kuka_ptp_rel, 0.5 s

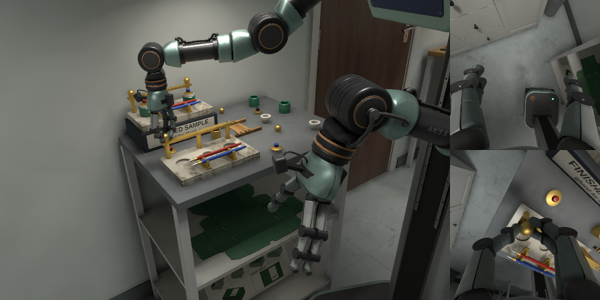R joints 45 6 43 4 -88 117, 634 -292 101, 0 0 -100, -51 -86 0, 12, tips 0 -15 145, 12 14 146, -12 15 146. L joints -13 1 126 1 -87 91, 432 241 141, 42 0 -91, 0 -100 0, 126, tips 0 75 145, 12 -74 147, -12 -74 147. Torso joints 882. Base. Camera 584 670 534, -12 -88 -46, -98 17 -6

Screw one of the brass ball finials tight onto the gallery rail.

R: PTP_REL {A1 -0.34, A2 -0.03, A3 0.65, A4 -0.01, A5 -0.25, A6 2.66}
R: GRIP(11.3)
R: SET_thumb({thumb_x 0.0, thumb_y -29.7, thumb_z 15.1})
R: SET_index({index_x 0.0, index_y 19.7, index_z 8.7})
R: SET_middle({middle_x 0.0, middle_y 22.7, middle_z 9.4})
L: PTP_REL {A1 -0.07, A2 0.10, A3 0.07, A4 0.09, A5 0.03, A6 0.06}
